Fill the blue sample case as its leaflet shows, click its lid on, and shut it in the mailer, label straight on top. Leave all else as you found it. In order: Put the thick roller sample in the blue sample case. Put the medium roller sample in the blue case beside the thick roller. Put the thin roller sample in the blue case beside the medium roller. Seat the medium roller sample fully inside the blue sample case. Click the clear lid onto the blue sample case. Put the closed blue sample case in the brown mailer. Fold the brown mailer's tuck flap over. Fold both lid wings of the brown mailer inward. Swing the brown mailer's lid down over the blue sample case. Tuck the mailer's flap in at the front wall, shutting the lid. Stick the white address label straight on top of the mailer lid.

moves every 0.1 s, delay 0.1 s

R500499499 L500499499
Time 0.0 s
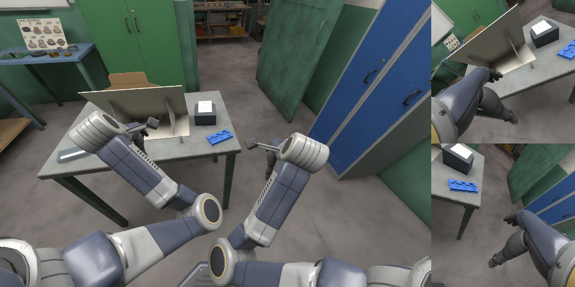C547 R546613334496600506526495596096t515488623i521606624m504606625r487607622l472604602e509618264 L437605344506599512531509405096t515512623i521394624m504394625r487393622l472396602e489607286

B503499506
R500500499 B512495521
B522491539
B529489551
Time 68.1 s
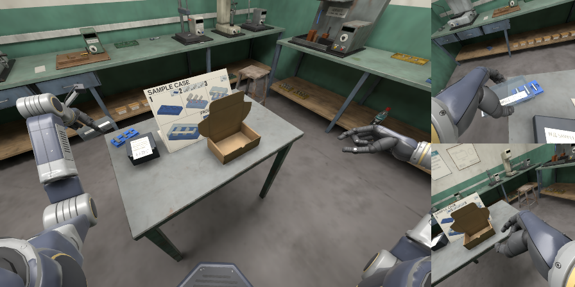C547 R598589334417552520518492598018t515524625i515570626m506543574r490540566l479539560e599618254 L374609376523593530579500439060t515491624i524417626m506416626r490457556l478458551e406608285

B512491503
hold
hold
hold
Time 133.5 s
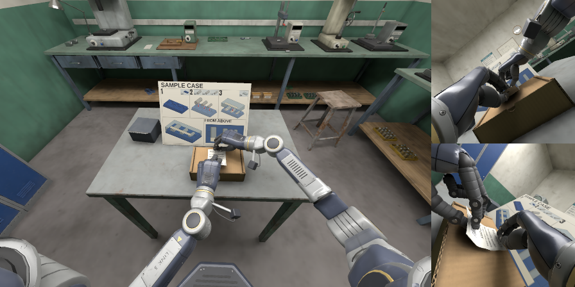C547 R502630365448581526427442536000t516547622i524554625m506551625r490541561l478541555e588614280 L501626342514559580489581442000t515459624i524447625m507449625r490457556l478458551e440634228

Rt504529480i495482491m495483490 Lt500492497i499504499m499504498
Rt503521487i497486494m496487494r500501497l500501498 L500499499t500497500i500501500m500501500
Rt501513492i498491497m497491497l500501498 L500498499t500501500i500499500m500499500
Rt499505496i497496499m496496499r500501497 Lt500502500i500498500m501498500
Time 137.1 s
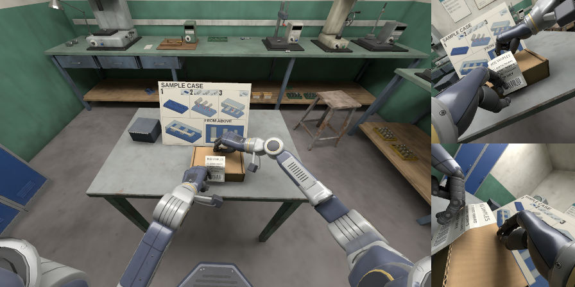C547 R502630362448581527427442536000t516548622i524555626m506550625r490541563l478540557e589615277 L491636328526592530497531405017t515470624i524436625m506441624r490460566l479461559e442634228

R498504479e505505486 Lm500492503
R498505479 Lm500491503
R498505479
R498505479 Lm501492502
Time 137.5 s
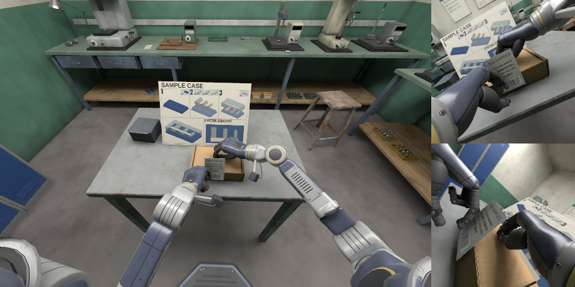C547 R502630354448581527427441536000t516548622i524555626m506551626r490541563l478540557e591618271 L491636328526592530497531405018t515470624i524436625m506438625r490460566l479461559e442634228

R498505479
R498505479 Lm501491502
R498506479e502505485
R498506480 Lm501490502
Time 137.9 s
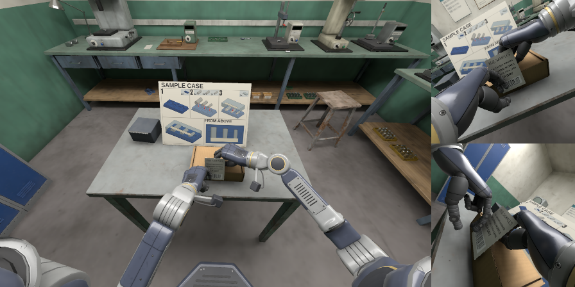C547 R501631346448581527428441536000t516548622i524555626m506551626r490541563l478540557e591621264 L491636328526592530498531405018t515470624i524436625m506438625r490460566l479461559e442634228

R498505487 L500500502
R498505494
Lm500492502
hold
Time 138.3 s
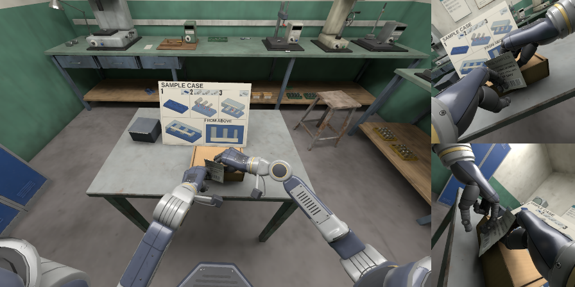C547 R501631341448581527428441536000t516548622i524555626m506551626r490541563l478540557e592622260 L491636328526592529498531405019t515470624i524436625m507436625r490460566l479461559e442634228

R499503498t499502500 L499499501t500505500i500495500m500488501
R499495498 L496494497t500513500i500487500m500478500
R501485498t499501500 L490488493t500515500i500486500m500474499
R511475499t499495500i500501499m500503499r500500501l501500501 L482481494m500484499
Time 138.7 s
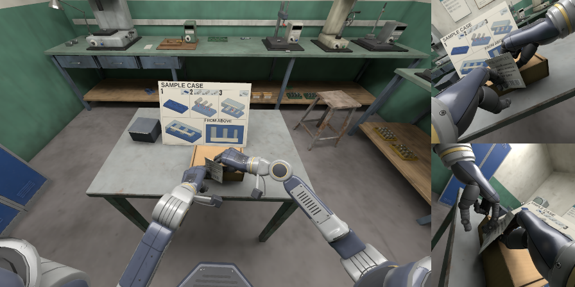C547 R501630340448581526427442536000t517548623i524555626m506549626r490541563l478540557e592622260 L490635327526592530498531405032t515475624i524431625m507426626r490460566l479461559e442634227

R522471498t499482502i501511500m500516501r500500502l500500501 L474475498m500501500
R531472497t498473502i500516500m501521500l500499502e517487496 L468471502m500509500
R537474498t498476501i500516500m500521500r500500502l500500502e518487493 L465470504m500509500
R539475499e516488493 L466471505
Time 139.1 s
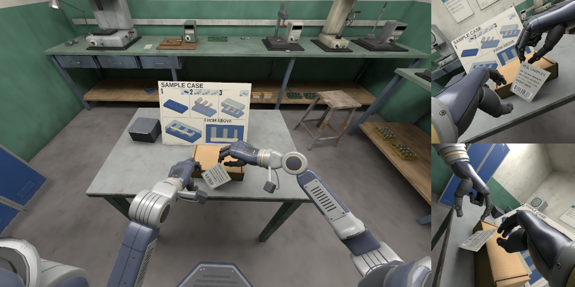C547 R510619340448582526427442536016t516533625i524565626m507562626r490541564l478540558e598618260 L480625326526592530498531405053t515486624i524421625m506416625r490460566l479461559e444635229

R536477499l500500501e514489494 L468473504
R529480498 L473477503
R522485498 L479482502
R511492499 L488490500
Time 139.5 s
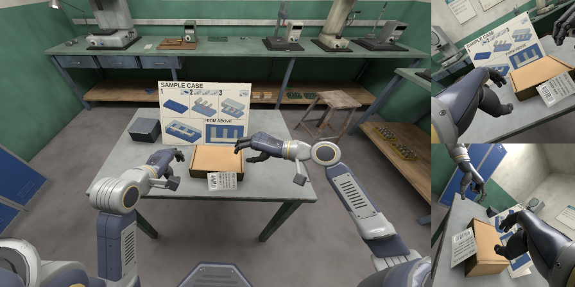C547 R525609339448581526427442536039t515520624i524574626m506574625r490541566l478539560e604613256 L466614328526592530498531405051t515486624i524421625m506420625r490460566l479461559e447636241

R503498499
hold
hold
hold
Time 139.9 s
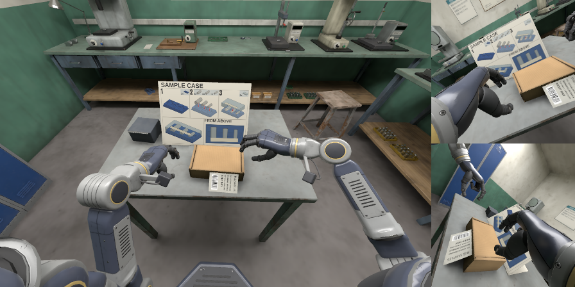C547 R528607339448582526427442536040t515519624i524574626m506574625r490541566l478539560e605612256 L463611329526592530498531405051t515486624i524421625m506420625r490460566l479461559e447636245

hold
hold
hold
hold
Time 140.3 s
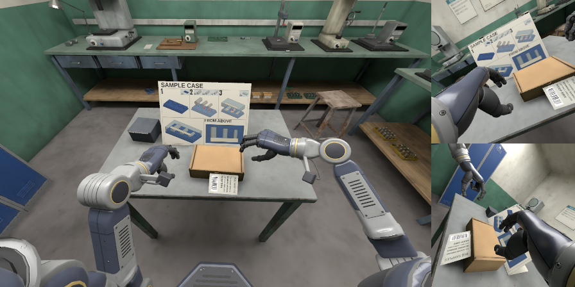C547 R528607339448582526427442536040t515519624i524574626m506574625r490541566l478539560e605612256 L463611329526592530498531405051t515486624i524421625m506420625r490460566l479461559e447636245

hold
hold
hold
hold
